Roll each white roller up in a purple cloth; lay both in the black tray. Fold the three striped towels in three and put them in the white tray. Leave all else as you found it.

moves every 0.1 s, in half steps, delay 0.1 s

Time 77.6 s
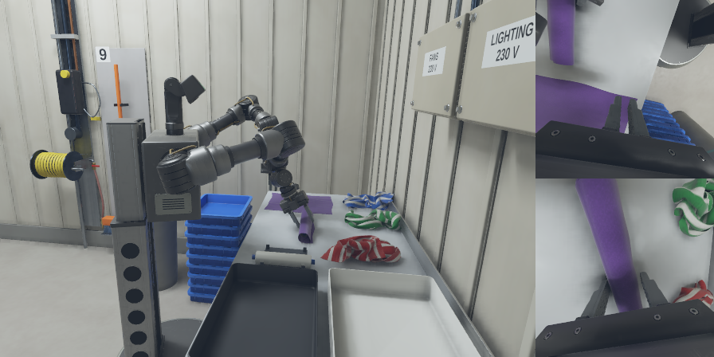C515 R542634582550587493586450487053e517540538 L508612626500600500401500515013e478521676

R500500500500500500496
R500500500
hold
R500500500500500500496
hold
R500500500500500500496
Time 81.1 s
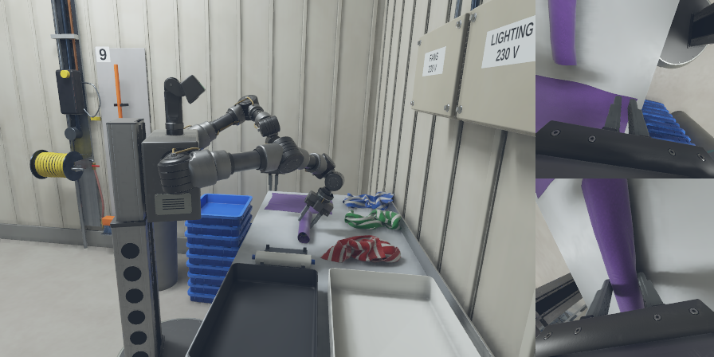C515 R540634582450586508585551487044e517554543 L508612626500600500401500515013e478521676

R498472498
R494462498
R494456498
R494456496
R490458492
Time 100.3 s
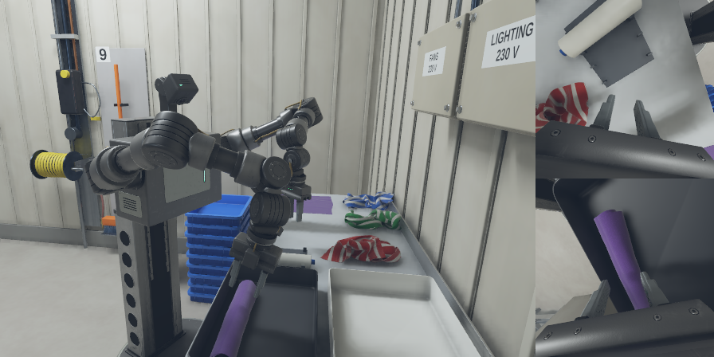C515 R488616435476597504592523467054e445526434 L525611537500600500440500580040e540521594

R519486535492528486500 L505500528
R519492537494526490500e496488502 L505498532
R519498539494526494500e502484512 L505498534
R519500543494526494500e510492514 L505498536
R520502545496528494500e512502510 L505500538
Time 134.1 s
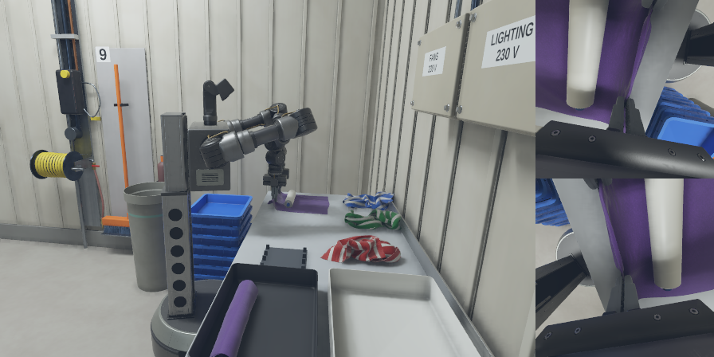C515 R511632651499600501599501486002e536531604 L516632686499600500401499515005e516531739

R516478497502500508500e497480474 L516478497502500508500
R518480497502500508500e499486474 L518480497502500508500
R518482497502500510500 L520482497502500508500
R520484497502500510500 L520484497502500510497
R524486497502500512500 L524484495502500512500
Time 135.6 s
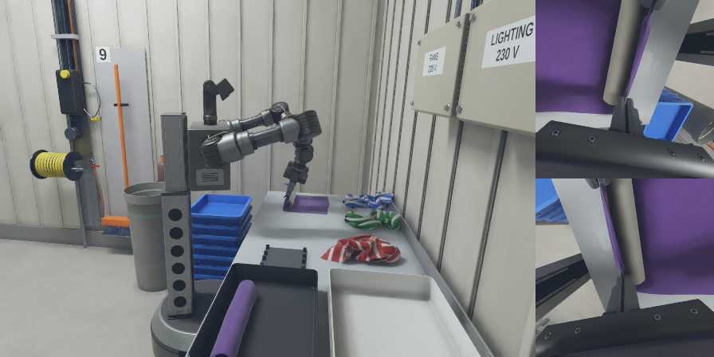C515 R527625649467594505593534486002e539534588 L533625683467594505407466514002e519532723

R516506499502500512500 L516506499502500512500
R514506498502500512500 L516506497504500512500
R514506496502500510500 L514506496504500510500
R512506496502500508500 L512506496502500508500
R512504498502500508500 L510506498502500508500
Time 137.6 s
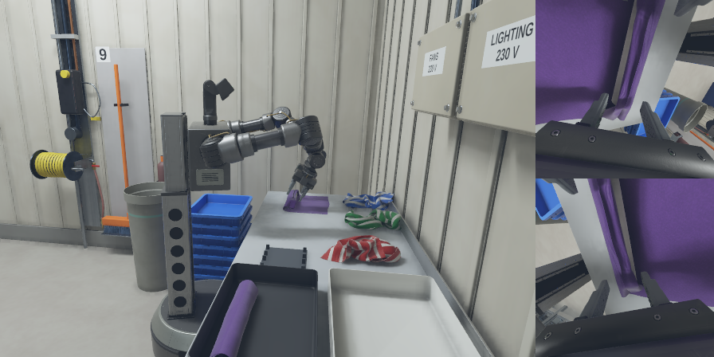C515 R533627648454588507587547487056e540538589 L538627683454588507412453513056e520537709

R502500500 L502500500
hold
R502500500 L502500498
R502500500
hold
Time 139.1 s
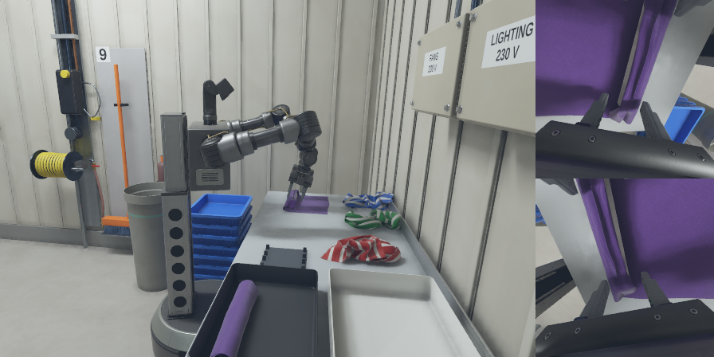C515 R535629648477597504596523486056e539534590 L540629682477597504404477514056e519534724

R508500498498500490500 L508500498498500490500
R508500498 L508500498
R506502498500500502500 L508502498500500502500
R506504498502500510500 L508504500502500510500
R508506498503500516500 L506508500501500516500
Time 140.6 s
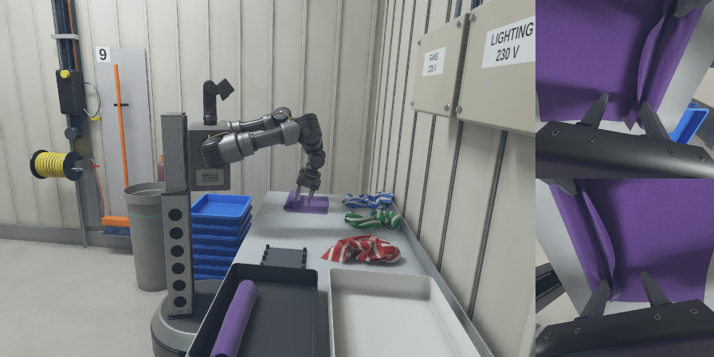C515 R544632646476597504596524486056e540536591 L549632681476597503404476514056e521538716

R510502498497500482500 L510504498499500482500
R508506498497500482500 L508506498499500482500
R506508498497500482500 L506506498497500482500
R504508498497500484500e496488510 L504508500497500484500
R504508500498500486500e498494506 L502508500496500486500
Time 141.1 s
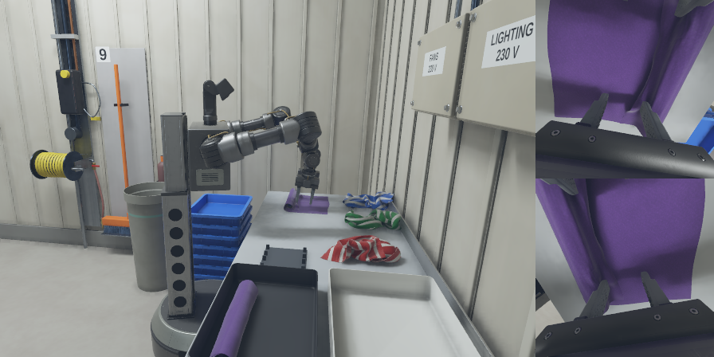C515 R546633646491600501599509485056e539534592 L551633681491600501401491514056e520537722

R502510500498500490500e500500506 L502510500498500490500
R500512500498500492500e502506504 L502510498498500492500
R500514500e502506504 L502512498
R500514500500500496500e502506504 L500514500500500496500
R500512500500500496500 L500514500500502496500
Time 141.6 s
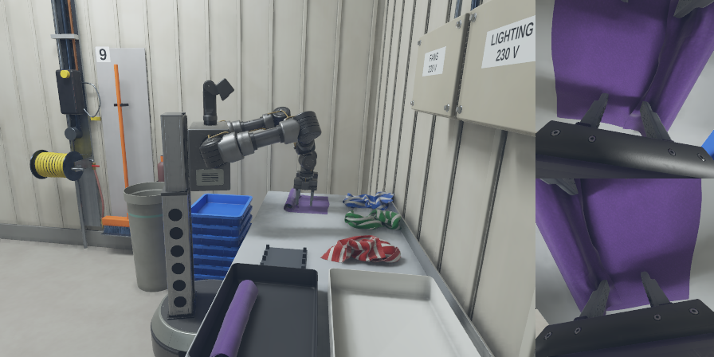C515 R546636646498600500599502485056e539535593 L552636681498600501401498514056e520538725

R500512500500500496500 L498514500
R500510500 L500510500498500498500
R500508500 L500506500
L500502500500500498500
hold
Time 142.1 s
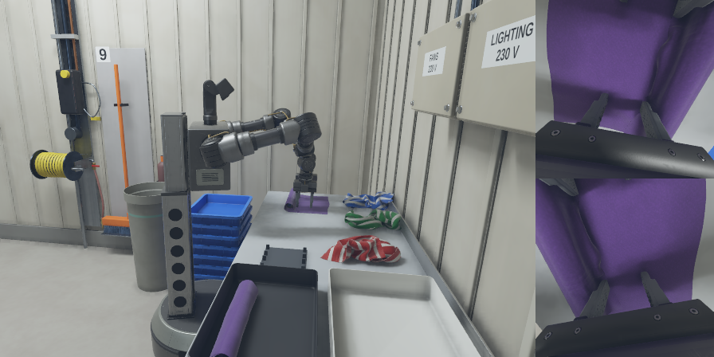C515 R546638646499600500599501485056e539536594 L552638681500600500401500515056e521540726

hold
hold
hold
R500494500 L502494500
R502486498 L502488500
R502480498 L502480500
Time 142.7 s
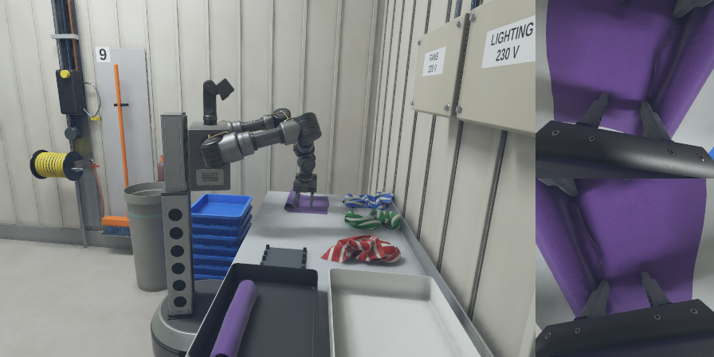C515 R546638646499600500599501485056e539536593 L552638681500600500401500515056e520539726

R502476500 L500476500
R500470500 L500470500
R500466500 L500468500
R498464500 L498464500
R496464502 L498464500e490470500
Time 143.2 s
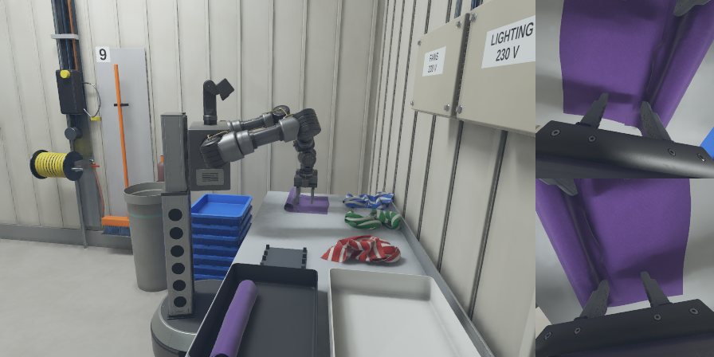C515 R547631646499600501599501485056e538531592 L552631681500600500401500515056e519534726

R496470502 L498470500
R496480502 L496478502
R498488500
R500496500
L500500500
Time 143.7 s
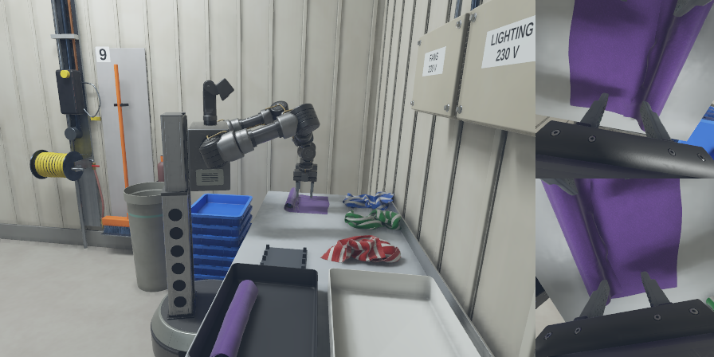C515 R546625646500600500599501485056e537527591 L551625681500600500401500515056e518530727

hold
hold
R492500502498500498492 L492500500500500500492
R482500501 L482500501
R472500505500500500500 L470500505
R462500507500500500492e498494504 L462500507500500500492
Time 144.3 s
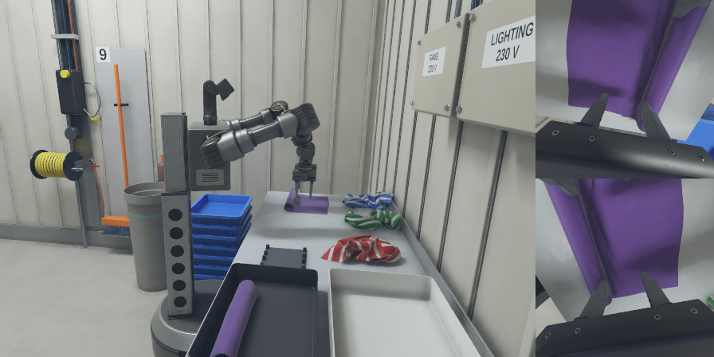C515 R544625646500600500599500485048e536527592 L549625681500600500401500515048e517529728

R454502506500500500492e496492508 L456502506500500500492
R450502508500500500492e498494510 L450502508500500500492
R448502508500500500492e498496512 L448502508500500500492
R448502508500500502492 L450502508500500500492
R454502508500500502492 L452502508500500502492
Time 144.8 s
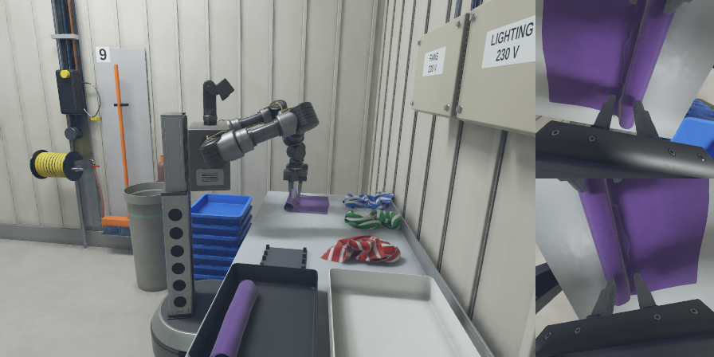C515 R532626648500600500599500485027e536526595 L537626683501600500401501515027e516528734

R460502507500500500492 L458500507500500502492
R470502503500500500492 L470500505500500500492
R480500503500500500494 L480502503500500500494
R490500502
L496500500
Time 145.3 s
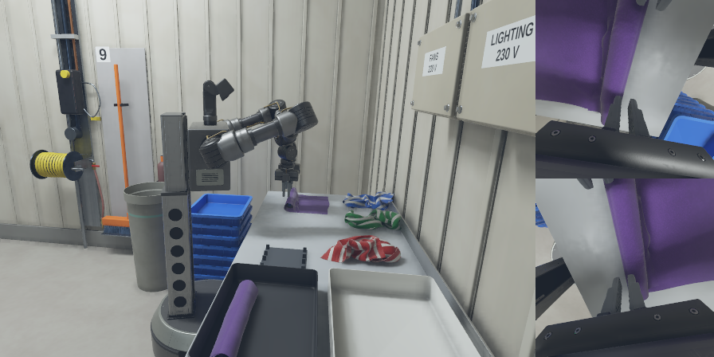C515 R524626649500600500599500485013e535526598 L529626684500600500401500515013e515528737

hold
hold
R498504500 L500504500
R498508500 L500510500
R498514500 L500514500
R498516502 L500516500
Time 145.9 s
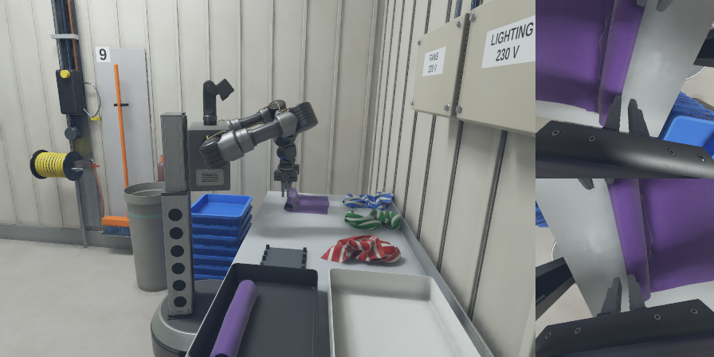C515 R523627649500600500599500485013e536527598 L529627684500600500401500515013e516529737

R496516502 L500516500
R498510500 L500512500
R502504498 L504506498
R510502498 L510504498
R514500498 L514502498e500496492
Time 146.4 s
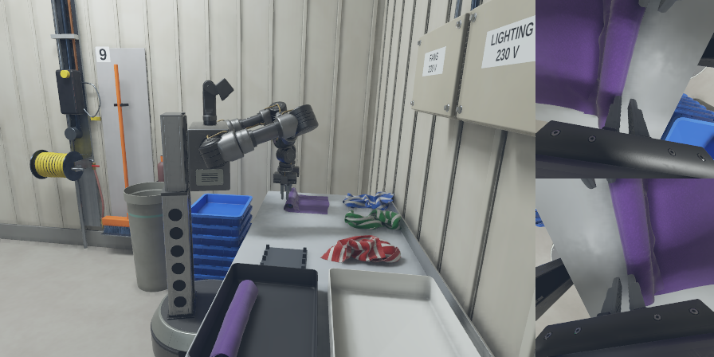C515 R523630649500600500599500485012e536529598 L529629684500600500401500515013e516531737

R518498497 L516502499
R518498497 L518502497
R520498497 L520502497
R522500497 L524502497
R526500495 L524502497
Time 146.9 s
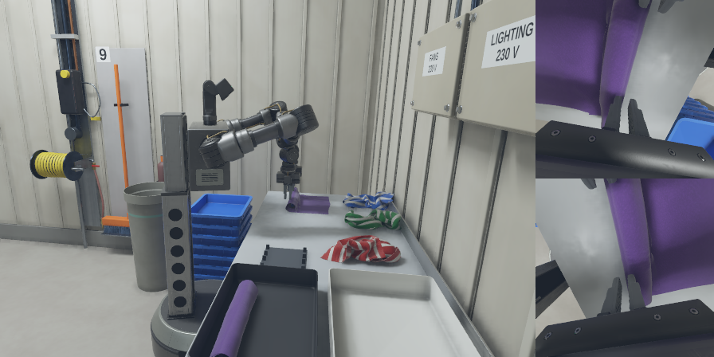C515 R527629649500600500599500485012e537529596 L533629683500600500401500515013e516530735

R526502495 L526504497
R526504497e500498492 L526504497
R526504497e500498494 L526504497
R526506495 L526506497
R528506495 L528506495
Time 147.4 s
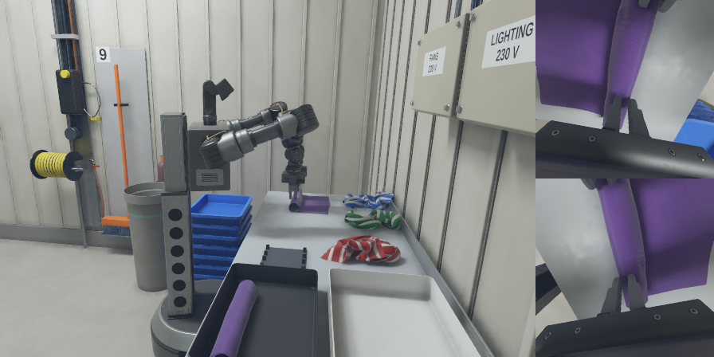C515 R534629648500600500599500485013e537528594 L540628682500600500401500515013e517531732

R528504495 L528504495
R528504495 L528504497
R526504495 L526504497
R524504497 L526504497500500500497
R524504497 L526506497
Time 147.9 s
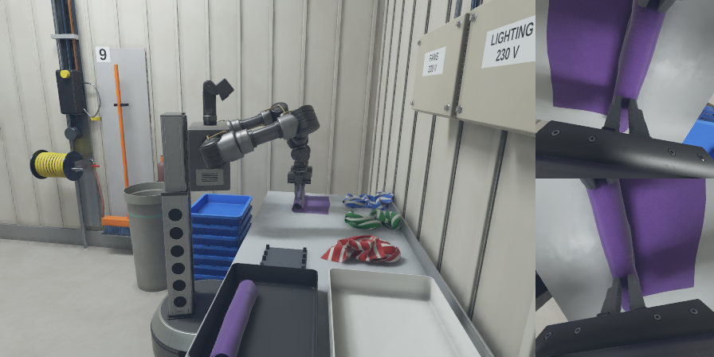C515 R541628647500600500599500485013e537529593 L546628681500600500401500515013e518532729

R524506497 L526506497
R522508497 L524508497
R520508497 L520508497
R518510499 L518510499
R514510498 L516510499
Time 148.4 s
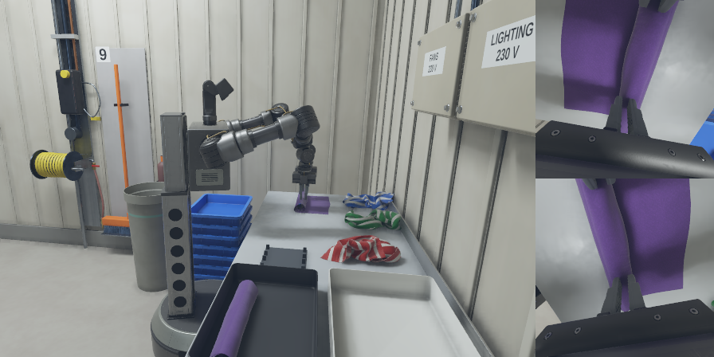C515 R546628646500600500599500485013e537530592 L552628680500600500401500515010e519533726

R512512498 L512512498500500500503
hold
R502510500 L502510500
R500508502 L500508502
R500504500 L502504502
R500498500 L502498500
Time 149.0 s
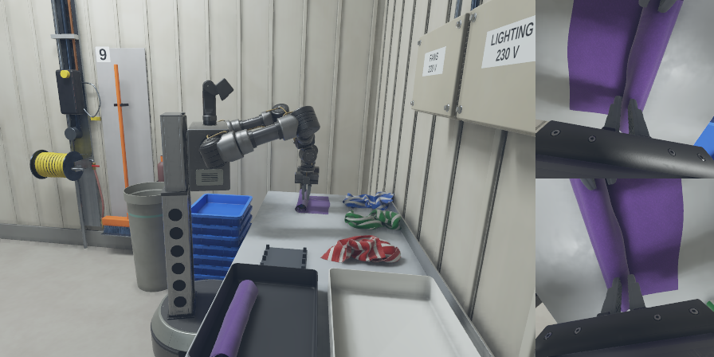C515 R548628646500600500599500485013e537530592 L554628680500600500401500515013e519534725

R502494500 L502492500
R500490502 L500490500
R498488502 L498488500
R494492502 L494492502
R490496502 L490496502e496488506
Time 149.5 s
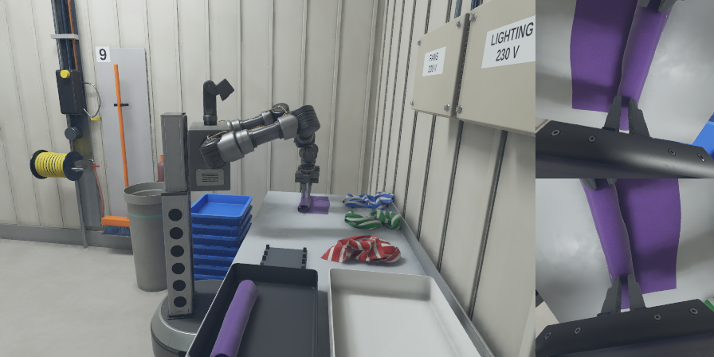C515 R548626646500600500599500485013e537529592 L554626680500600500401500515013e519532725

R480498503e498494502 L480500503
R472498503e496490502 L472498503
R466500505e496492504 L466498505
R464500507 L466498507
R464500507 L466500507
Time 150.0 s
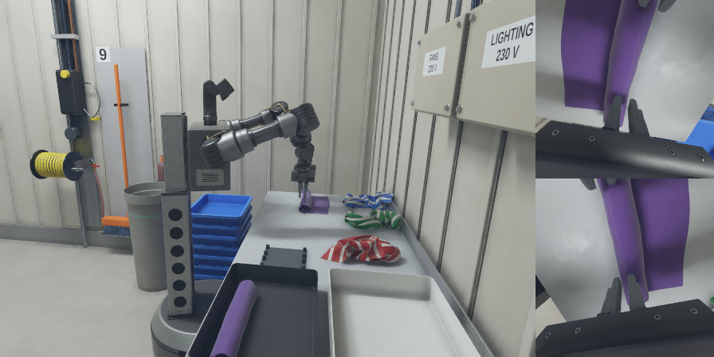C515 R542626647500600500599500485013e536527593 L548626681500600500401500515013e517530729

R470500505 L468500505
R476500503 L476500503
R484500501 L484500501
R490500500 L492500502
hold
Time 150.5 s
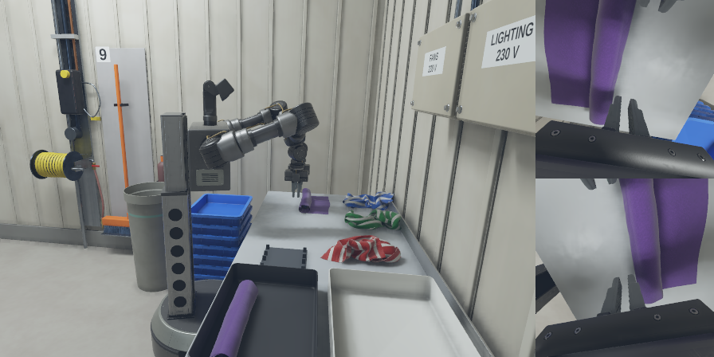C515 R535626648500600500599500485013e536527594 L541626682500600500401500515013e517530732

hold
hold
R504502500 L504502498
R510502498 L510502498
R514506498 L518506497
R516508497 L522506497
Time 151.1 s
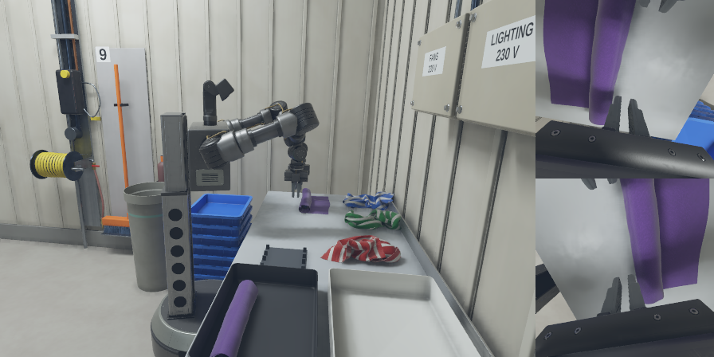C515 R537626647500600500599500485013e536527593 L543626682500600500401500515013e517530731

R514508496 L518508497
R512508498 L514508496
R506508500 L508510498
R502510500 L502510500
R500510500 L500510500
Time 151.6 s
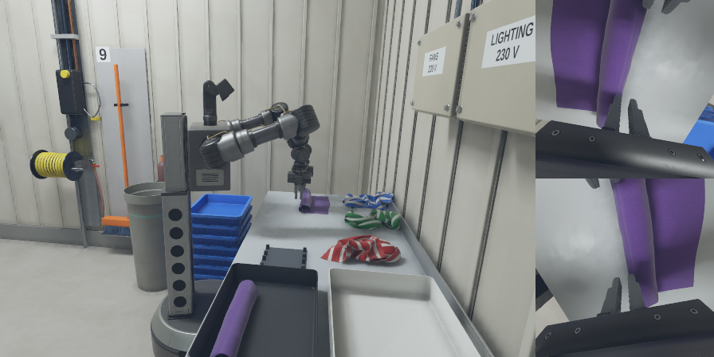C515 R539629647500600500599500485013e537529593 L546629681500600500401500515013e518532729

R500508500 L500508500
R504504500 L504504500
R508500498 L508502498
R512498498 L512502498
R516496497 L514500498
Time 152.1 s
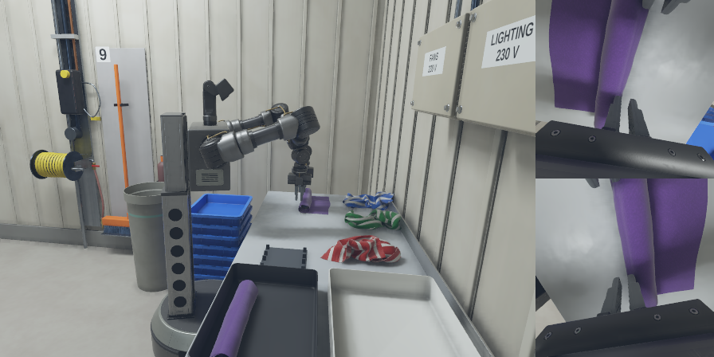C515 R540630647500600500599500485013e537530593 L547629681500600500401500515013e518533729

R518498497 L516500499
R520498497 L520500497
R522498497 L522502497
R522500497 L524502497
R524502497 L524504497
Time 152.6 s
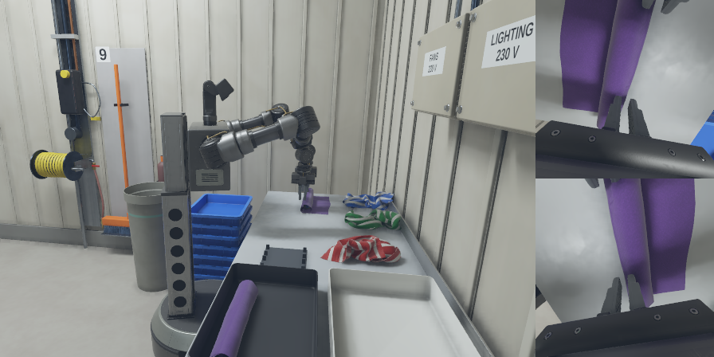C515 R545629646500600500599500485012e537530592 L552628681500600500401500515013e519533726

R524502497 L526504497
R526504497e500500500 L526506497
R526506497e500500502 L526506497
R526506497e502502502 L526506497
R526506497e502504500 L528506497
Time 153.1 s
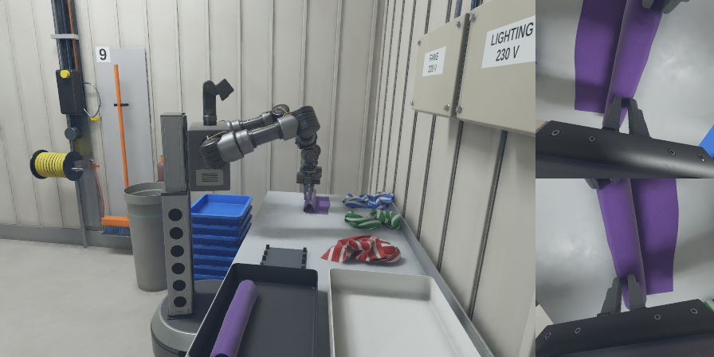C515 R551628645500600500599500485013e537530592 L558628680500600500401500515013e520535721

R528504497 L528504497
R526504497 L526504497500500500497
R524504497 L524504497500500500509
R522504497 L524504497
R522504497 L524506497
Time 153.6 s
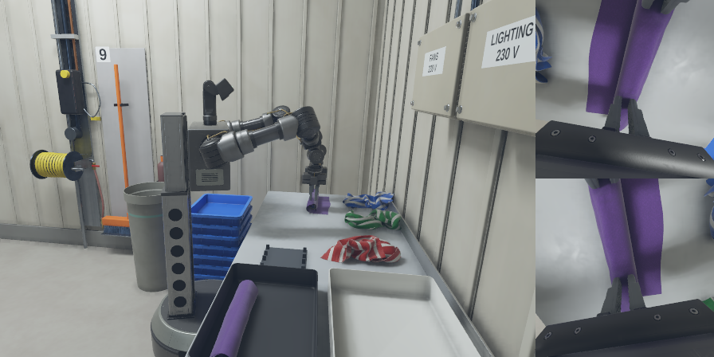C515 R558628644500600500599500485013e538531593 L565628679500600500401500515011e520537716

R522506497 L522508497
R520508497 L520508497
R516508497 L518510499
R514510498 L514510498
R512510498 L512510498
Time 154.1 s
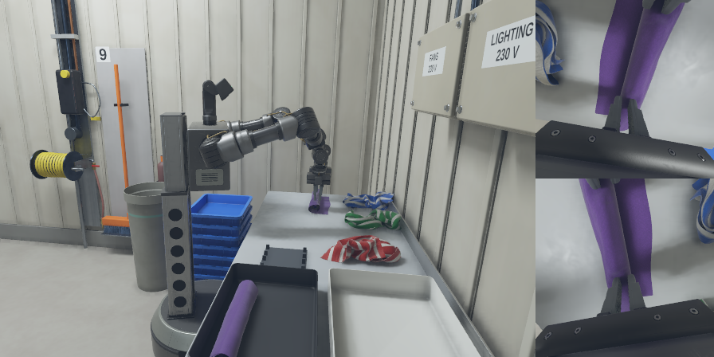C515 R563628644500600500599500485013e538532594 L570628678500600500401500515013e521538712

R508510498
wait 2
R502508500500500500500
L502508500
R502504500 L502504500
R500500500 L502500502
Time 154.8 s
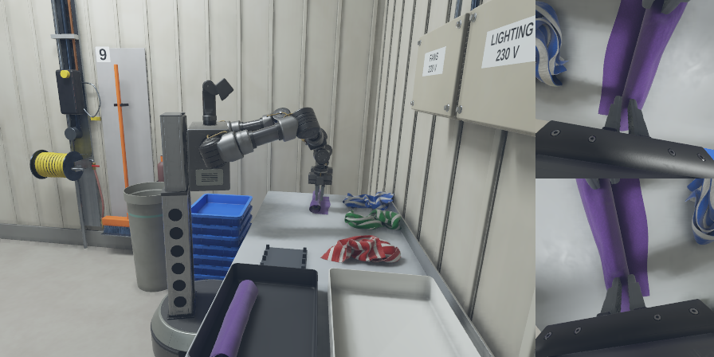C515 R564628643500600500599500485013e538532594 L571628678500600500401500515012e521539711

R500492500 L502494502
R500486502500500498500 L500486504
R498482504500500494500 L500480506
R498484504498500494500 L500478508
R498488502498500496500 L500486506
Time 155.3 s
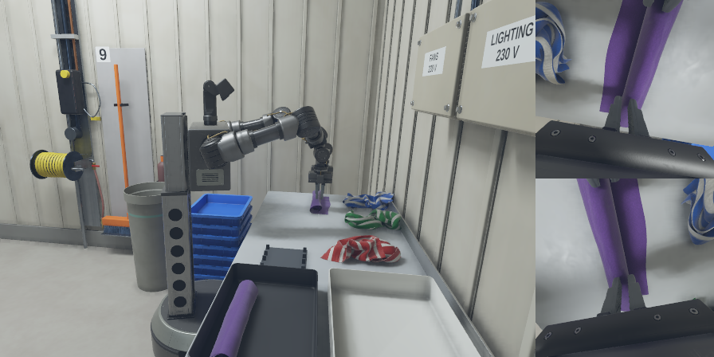C515 R564626644502600500599498485013e537529593 L571625679500600500401500515012e520536712

hold
hold
hold
R500500504500500496540 L498492512
R498500510500500492540 L493484526e493478526
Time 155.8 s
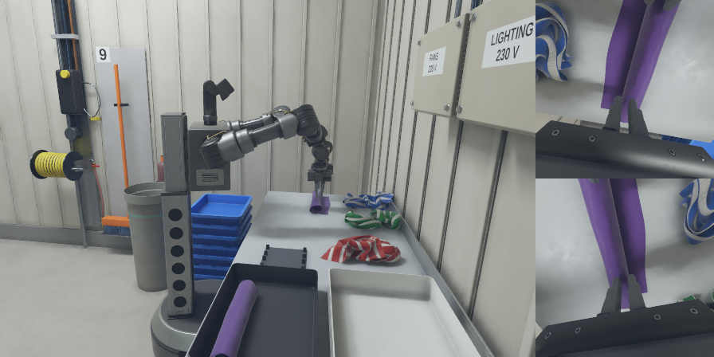C515 R564625644504600499599496485013e537529594 L571624679500600500401500515012e520535713

R493500518498500486540 L486478544
R491500522497500484531 L480480553
R491500524497500482500e493488530 L476480559
R491500526497500480500 L472482559
R491500530497500480500 L470484555
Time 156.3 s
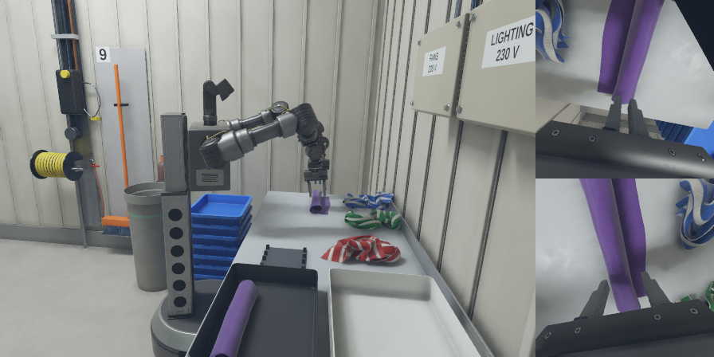C515 R562625649517599498597483485056e535526599 L567619691500600500401500515012e517528727

R491500532497500478500 L466484551
R491500532497500478500 L462486545
R491500530497500478500 L457486541
R489500530497500480500 L449486536
R491500528497500482500 L443486536e470476557
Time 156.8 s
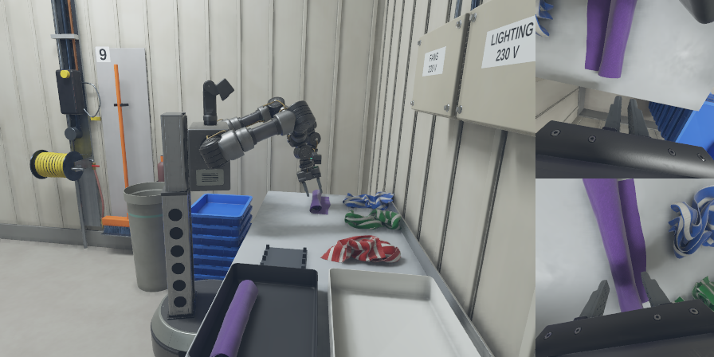C515 R560625656535594495593465486056e533526611 L557615703500600500401500515012e511524743

R491500524496500486500 L439486536
R493500520498500488500 L435486536
R496502514498500490500 L435486534
R496502508 L439490532
R498500504500500496500 L447492526
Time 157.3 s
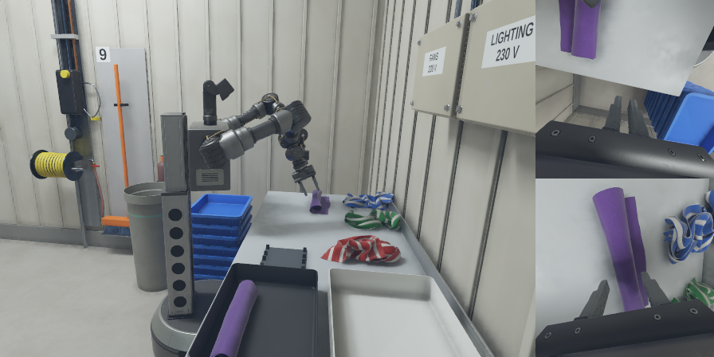C515 R558625662545589493588454487056e530526619 L541612712501600500401501515012e502519757

L453492522
L465494515
L478496509
L490498504
L496500502
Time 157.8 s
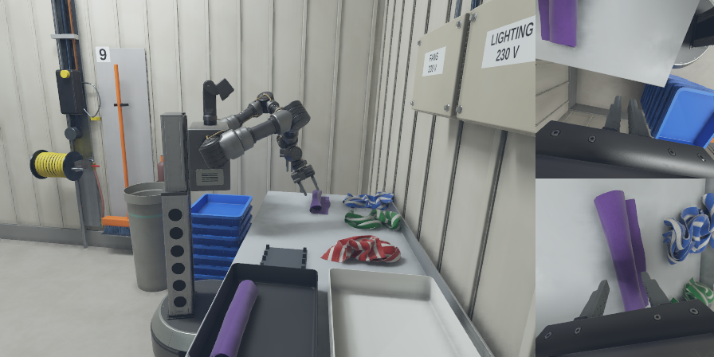C515 R558625662547588493587453487056e530526619 L531610717500600500401500515012e498518763

hold
hold
R504508498
R510516498
R514524496
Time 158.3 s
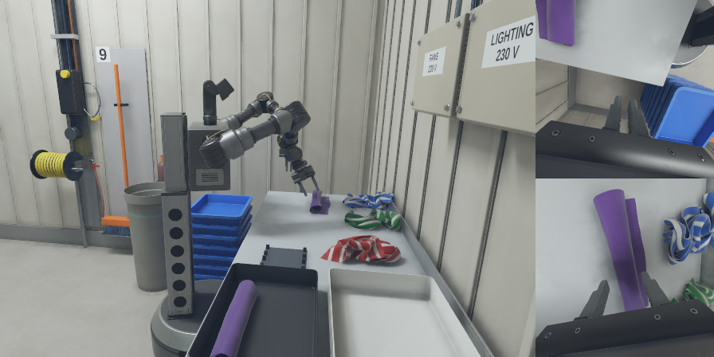C515 R559626662546588493587453487056e531528619 L531610717500600500401500515012e498518764

R516526497500500498500e504516506
R516526499
R514526498
R512524498
R512520496500500498500e510526496
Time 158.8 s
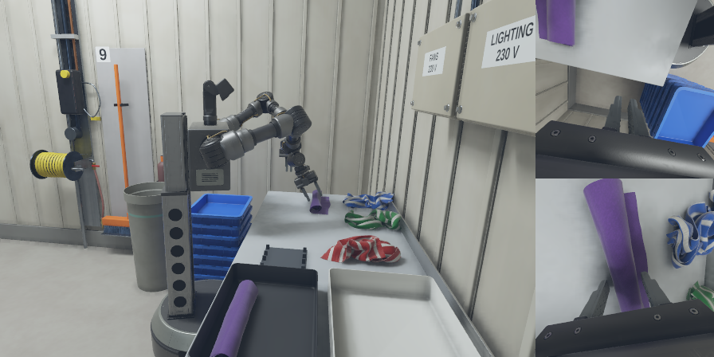C515 R563633661547588493587452487056e532532620 L531610717500600500401500515012e498518763

R508510498e508520496
hold
hold
hold
R500500500
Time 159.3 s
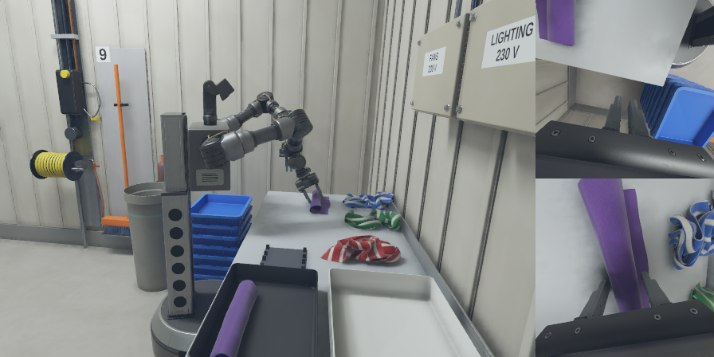C515 R564634661548587493586452487056e533535619 L531610717500600500401500515012e498518763

R500500500500500500496
hold
hold
R500500500500500500496
hold
R500500500500500500496
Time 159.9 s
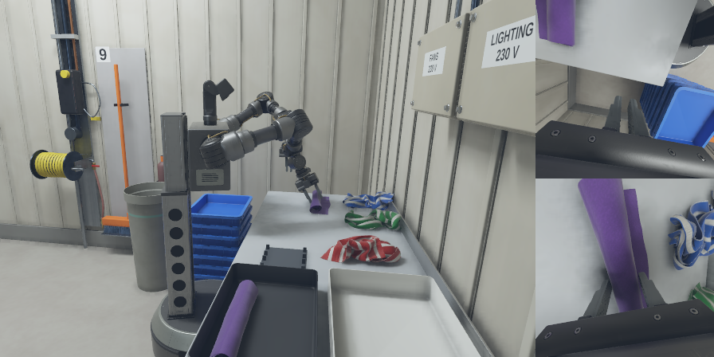C515 R564634661548587493586452487048e533535620 L531610717500600500401500515012e498518763

hold
R500500500500500500496
hold
R500500498500500500496
hold
hold
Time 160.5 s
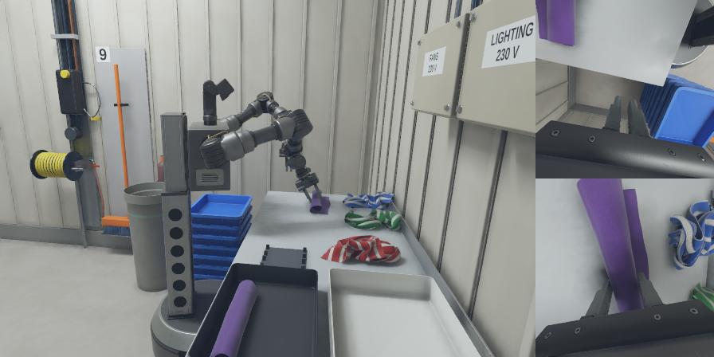C515 R564634661548587493586452487044e533535619 L531610717500600500401500515012e498518763

R500500500
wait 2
R498500500500498508500
R496498500501498518500
R494498500505500526500
R492498502505500528500
R492498502505500532500
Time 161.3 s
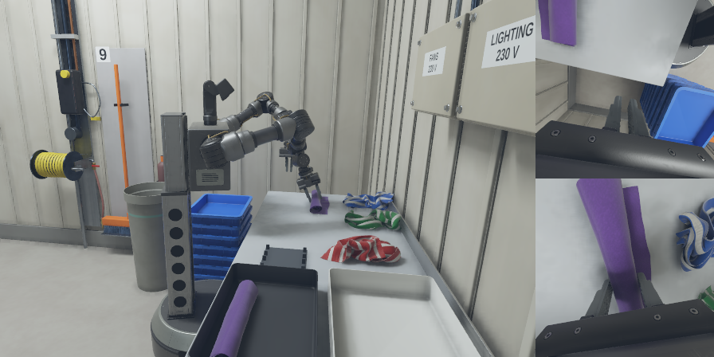C515 R563634661533594495593466486044e535535614 L531611717500600500401500515012e498518763

R492498502505500534500
R492498502507500536500
R492500502507500536500
R492498502507500536500
R490498502507500538500
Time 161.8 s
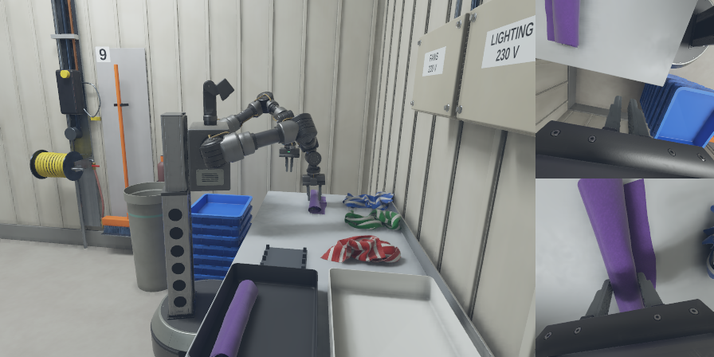C515 R561634662502600500599498486044e537539610 L531610717500600500401500515012e498518764

R490500502507500538500
R492500502505500538500
R492498502505500536500
R492498500505502534500
R492498500505500532500
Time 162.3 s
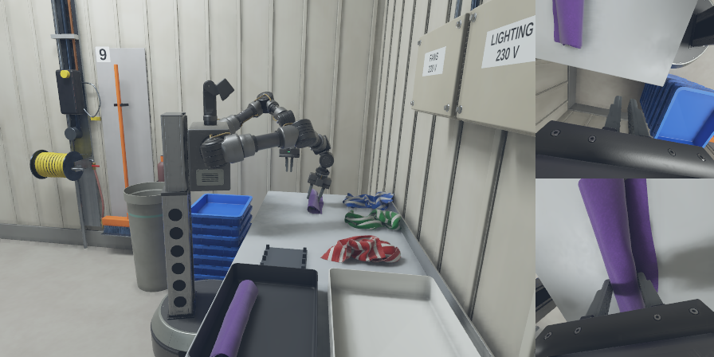C515 R558634662468595505594532486044e537546615 L531611717500600500401500515012e498518763

R492500500505500530500e488522544
R492498502503500526500
R494498502503500520500
R496498502504500512500
hold
